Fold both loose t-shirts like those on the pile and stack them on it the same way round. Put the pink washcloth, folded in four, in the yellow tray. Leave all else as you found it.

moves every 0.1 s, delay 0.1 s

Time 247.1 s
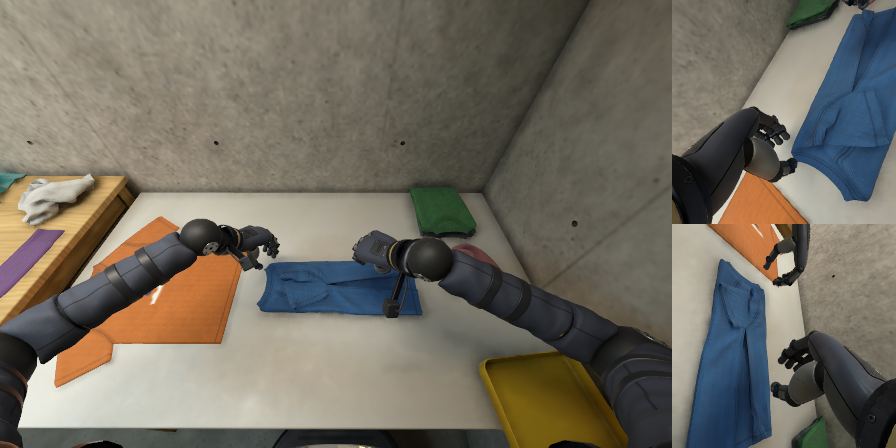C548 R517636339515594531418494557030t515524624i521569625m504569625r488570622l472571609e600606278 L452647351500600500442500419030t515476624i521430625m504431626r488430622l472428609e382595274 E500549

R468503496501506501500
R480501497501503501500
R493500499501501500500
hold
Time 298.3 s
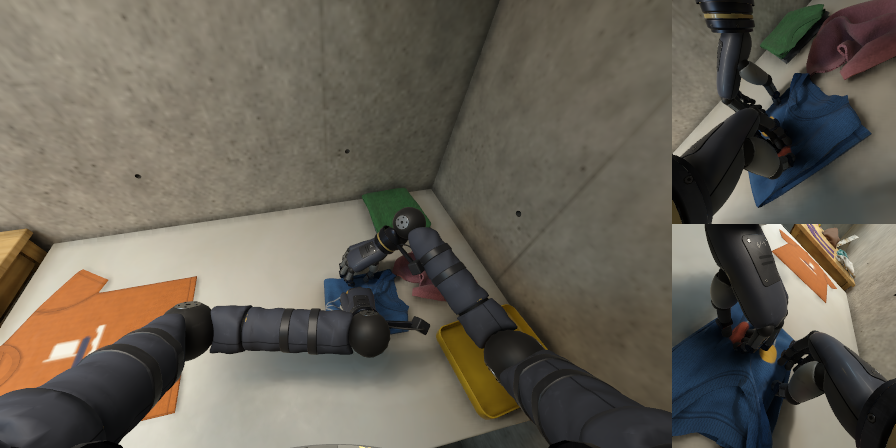C548 R515660341498600499402498480025t515527625i521567625m504567625r487567622l472570609e573619280 L515661317500600502502502400013t515468624i521441625m504438625r488443622l472442610e435613293 E500549

R500504500
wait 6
Rm500501500
R500501500
Rt500500499
hold
Le501512485
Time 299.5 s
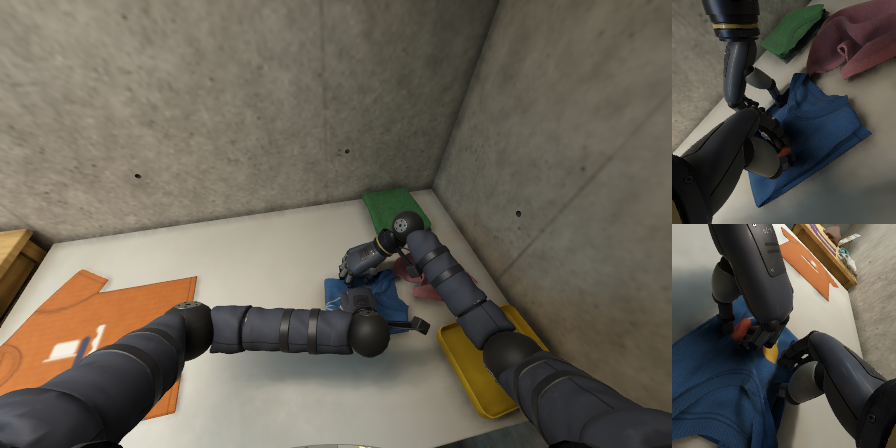C548 R515661341498600500402498480025t515527624i521567625m504567625r487567622l472570609e573619280 L515661318500600502502502400013t515468624i521441625m504438625r488443622l472442610e435613293 E500549

Rm499501500 Le502522471
L500501499e504525465
Ri500499500m499500500r500496500l500496500 Le506523465
Rt501506499i500496499m500498500r500494500l500494500 Le508521464
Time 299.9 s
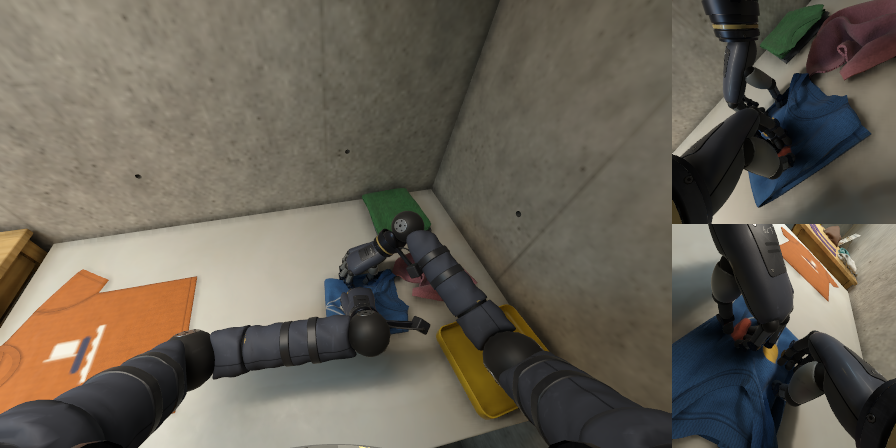C548 R515661341498600499402498480025t515527624i521566625m503567625r487567622l472569609e573619280 L516662318500600501502501400013t515468624i521441625m504438625r488444622l472442610e436623279 E500549

Rt501511497i500493498m501497499 Le511518464
Rt501512497i500493498m501497499 Le513516463
R499500500500501500500t500506499i500496500r500498500l500498500 L498501499e511513467
R498500499500503500500t500500501i500500501m500499500 L494501499501503500500e499507481
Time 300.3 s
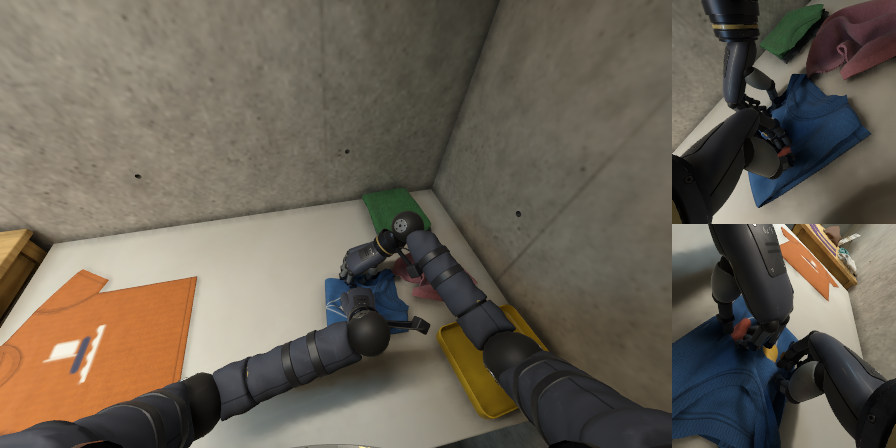C548 R514661341498600499402498481009t516538621i521560624m504564624r488561622l472563609e573619280 L515662317500600501502501400013t515468624i521441625m504438625r488443622l472442610e441630264 E500549

R496500499500506500500t500496502m500500501r500498500l500498500 L491500499501506500500
R494500499500508500500t500496502m500499501r500498500l501497500 L487500499500507500500
R492500498500509500500t500496501r500498500 L485501498500508500500
R492500497500509500500r500498500l500498500e495507490 L484501498500509500500
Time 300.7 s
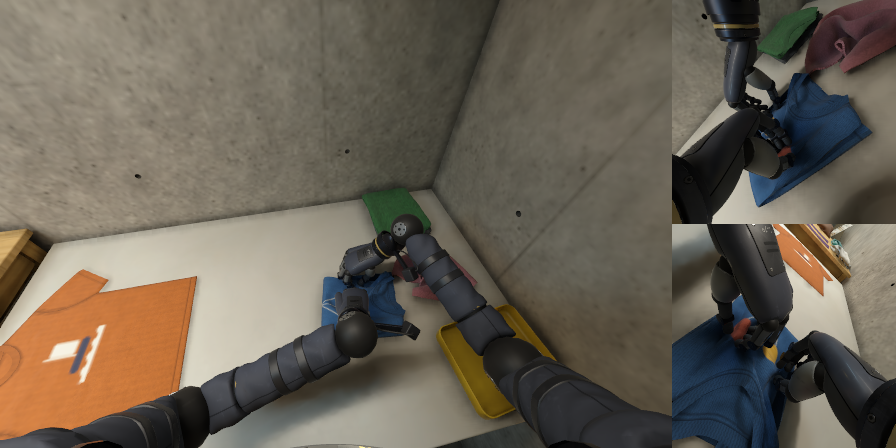C548 R512661340498600500400498491013t516534623i521560625m504563625r488559622l473560609e573621277 L510662317500600502492502400013t515468624i521441625m504438625r488443622l472442610e434630263 E500549

R492500496500510500500r500498500 L483501498500511500500
R491500497500512500500l500499500 L482500498500512500500
R491501497500513500500t500499501 L481500498500512500500
R491500496500513500500 L480500499499513500500
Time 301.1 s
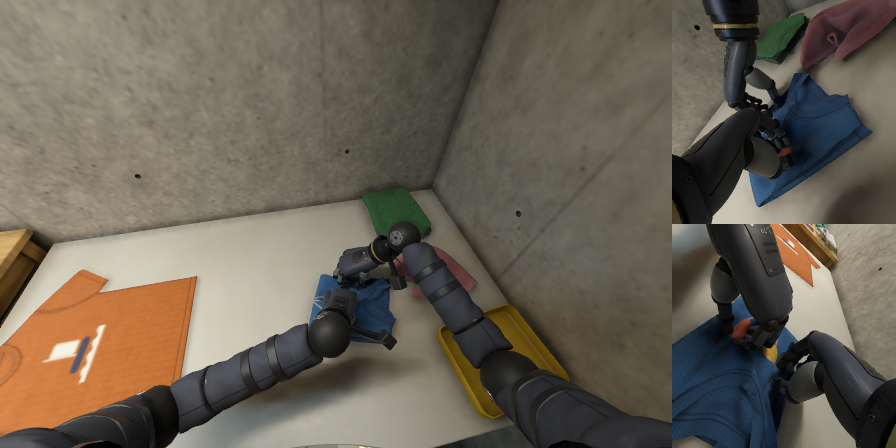C548 R508661339498600500400498509014t515532623i521560625m504562625r488557622l472559609e571624272 L503661316500600502474502403013t516468624i521441625m504438625r488444622l472442610e421627263 E500549

R491500495500513499500t500499501i500501501 L480501499499514500500
R491500495500514499500 L479501499500514499500
R490500495500515500500m500499500r500499500l500499500e500505487 L479500500500514499500
R491500495501515500500i500499500e504503489 L479500500500515500500
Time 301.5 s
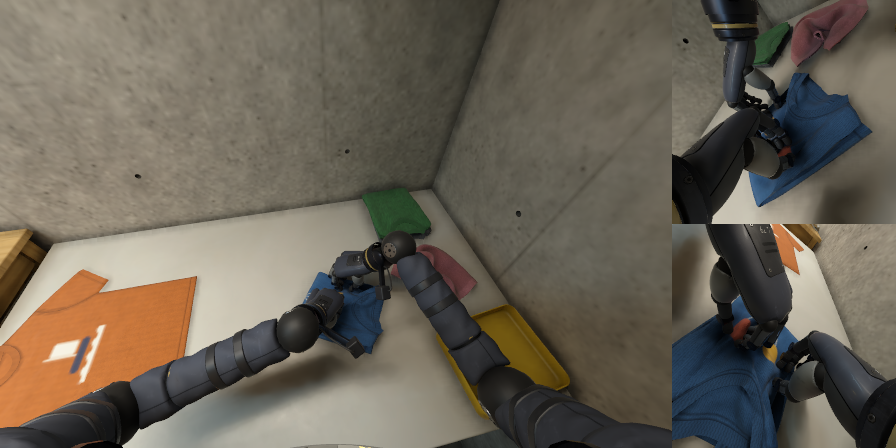C548 R504661337498600500404498529015t515531624i521561626m504562625r488557622l473559609e570627267 L494662316501600502455502411013t516468624i521441625m504438625r488444622l472442610e407622264 E500549

R492501494501515500500e500504487 L481501501500515500500
R492501493500516500500t500501500r500499500l500499500e495506485 L481501501499516500500
R492500493500516500500e497505488 L481501501499516500500
R492500494500516500500e501503491 L482501501500516500500
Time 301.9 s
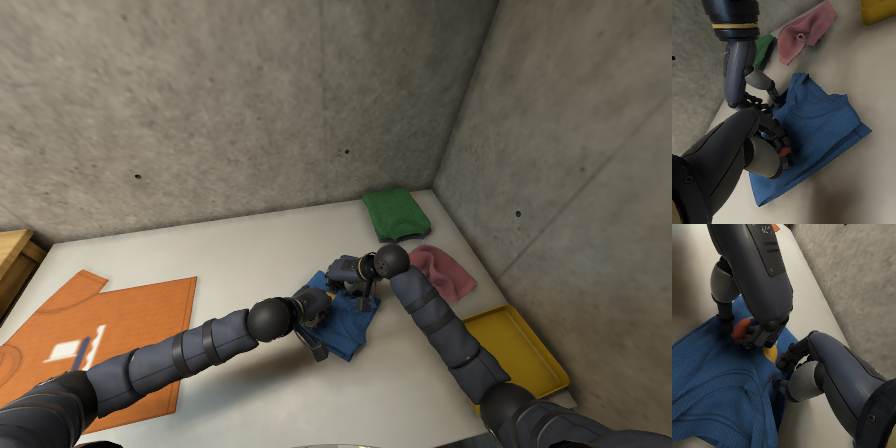C548 R501661334498600501414498551014t515532624i521560625m504561625r488556622l472558609e569629261 L486662316501600501435502424013t516468624i521441625m504438625r488444622l472442610e394613267 E500549

R493501494500516500500m500499501e502502492 L483501502500516500500
R493500493500515500500e500502492 L484501503500515500500
R494500493500515500500i500499500m500499500r500499500l500499500e495504489 L485501503499515500500
R494501493500515500500t500501500e495504490 L486500503499515500500
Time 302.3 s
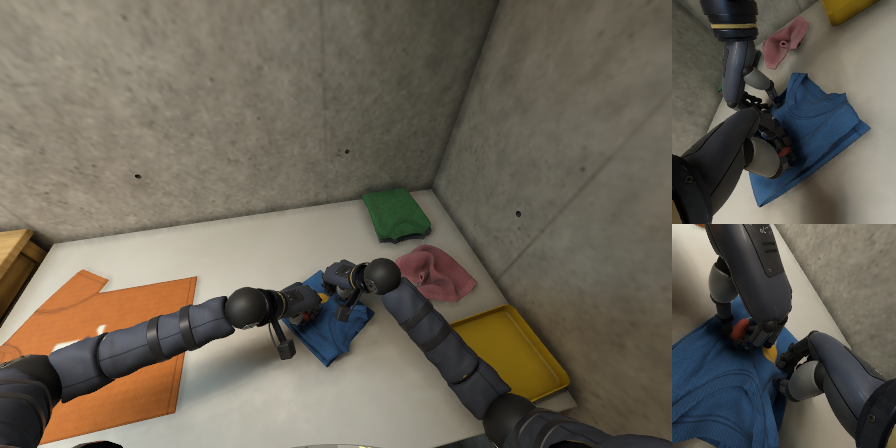C548 R498661332499600501428498570013t515532624i521560625m504561626r488555622l472557609e568630257 L479662317501600501419502442014t516468624i521440625m504438625r488443622l472442610e386603270 E500549

R494501493500515500500m500499500e498502493 L488500504500515500500
R496501493500515500500i500499500e499501496 L490501504500514500500
R497500493500514500500r500499500l500499500e499501497 L491501504500513500500
R497500493500513500500m500499500e500500499 L492500504500513500500
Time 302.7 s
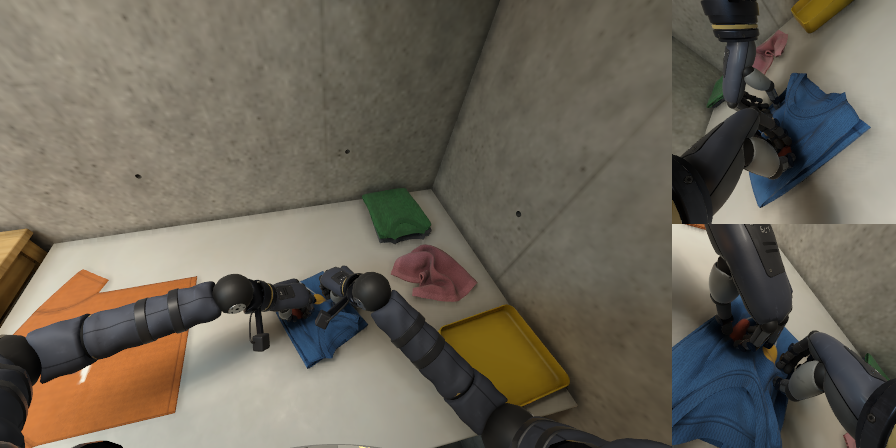C548 R496661329499600502445498584012t515533624i521559626m504560626r488554622l472556609e568631255 L475662319501600501408502460014t516468624i521440625m504438625r488444622l472442610e382596275 E500549

R497500494500512499500t500501500i500499500e500499501 L493500504500513500500
R497500495500511500500e500499503 L494501504499512500500
R498500495500511500500i500498500m500499500r500499500e499500502 L496501504499511500500
R499501496500510500500l500499500e496501498 L497501503500510500500
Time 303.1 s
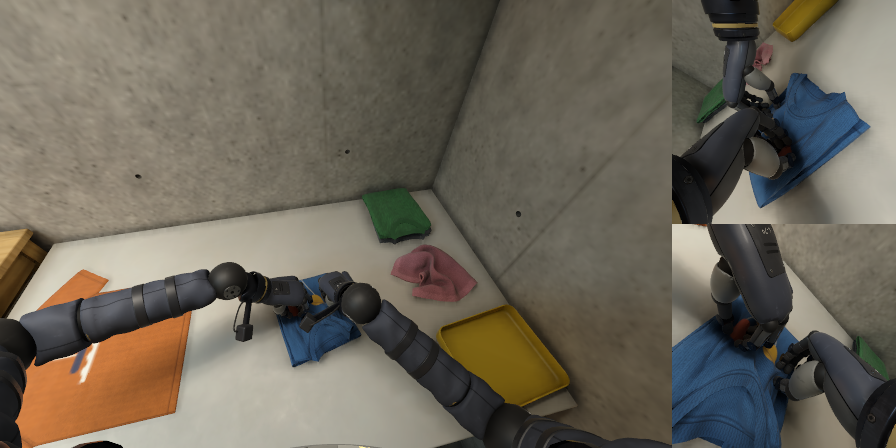C548 R495661326499600502461498592010t515534624i521559626m504559626r488553622l472555609e568630255 L472662320502600500403502477014t516468624i521440625m504438625r488444622l472442610e382592278 E500549

R499500496500508500500t500501500 L497500503500508500500
R500500496500507500500m500499500r500499500 L498500502500507500500
R500500497500506500500i500498499l500499500 L499500502500506500500
Rt500501500m500499500
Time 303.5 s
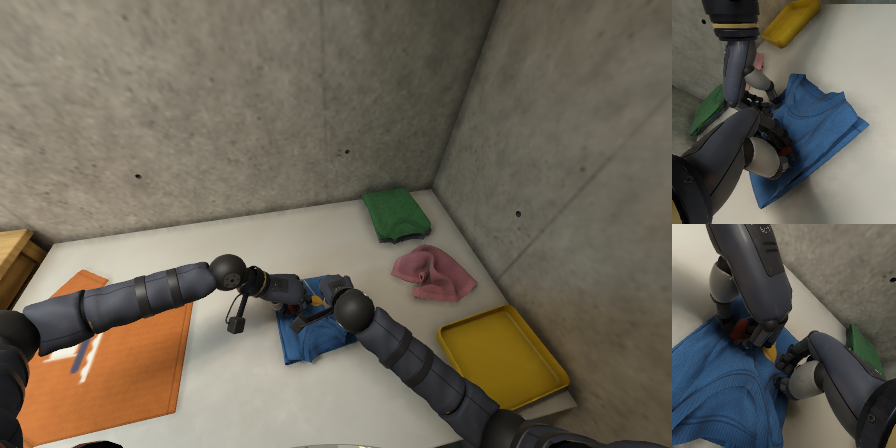C548 R495661325499600502471498596008t515535624i521558626m504558626r488552622l472554609e565631253 L471662322502600500401502489014t516468624i521440625m504438625r488444622l472442610e383591280 E500549

hold
hold
hold
Rm500499500r500499500
hold
hold
Rl500499500
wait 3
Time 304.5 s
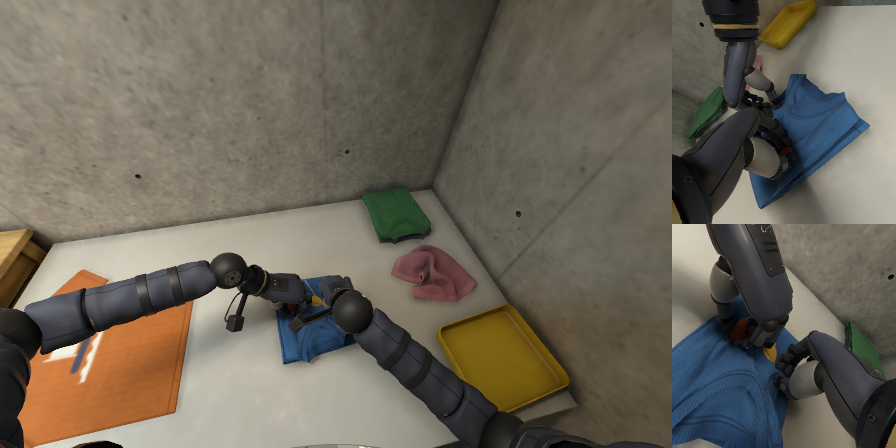C548 R495661325499600502472498596007t515535624i521557625m504557626r488551622l472553609e565631253 L471662322502600500401502489014t516468624i521440625m504438625r488444622l472442610e383591280 E500549

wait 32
B495500500
B484500500
B471500501
B459500504
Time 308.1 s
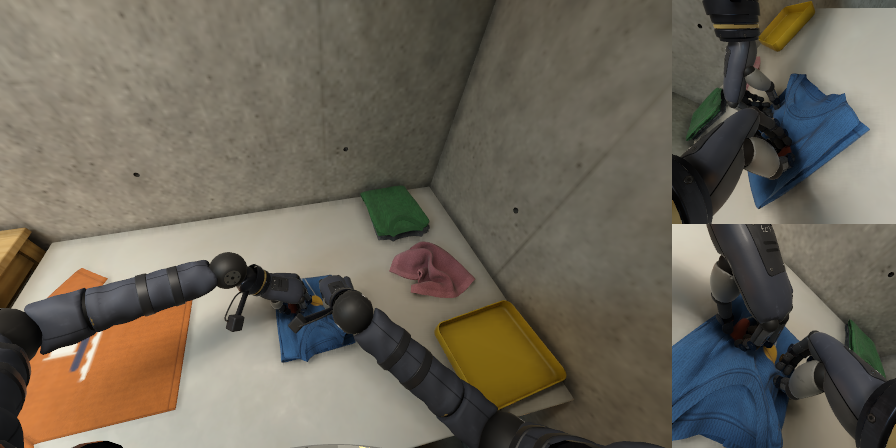C548 R495661324499600501472498596007t515535624i521557625m504557626r488551622l472553609e565631251 L471662321502600500401502489014t515468624i521440625m504438625r488444622l472442610e383591279 E500549

B449499505
B442499505
B438499502
B437499500
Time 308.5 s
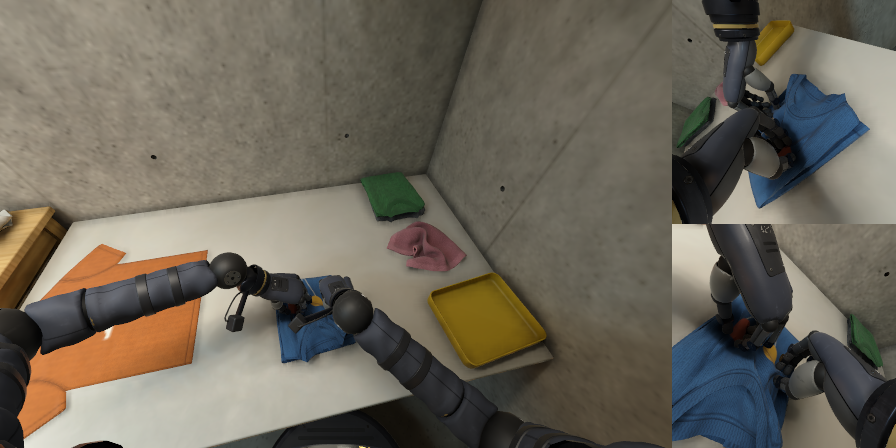C548 R495661324499600502472498596007t515535624i521557625m504557626r488551622l472553609e565631252 L471662322502600500401502489014t515468624i521440625m504438625r488444622l472442610e383591280 E500549

B439499500
B445500500
L500501501 B453500499
Le500497503 B463500500
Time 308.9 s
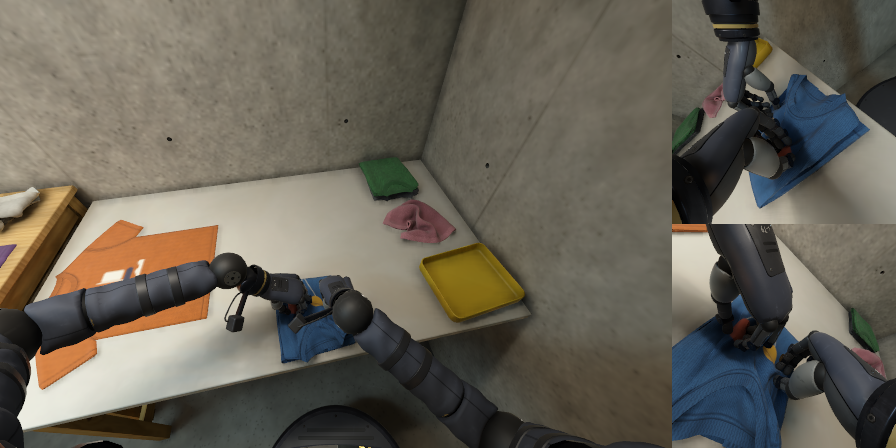C548 R495661325499600502472497596007t515535624i521557625m504557626r488551622l472553609e565632254 L471662322502600501401502489014t515468624i521440625m504438625r488444622l472442610e383591282 E500549

B475500500
B489500500
hold
Rt500501500
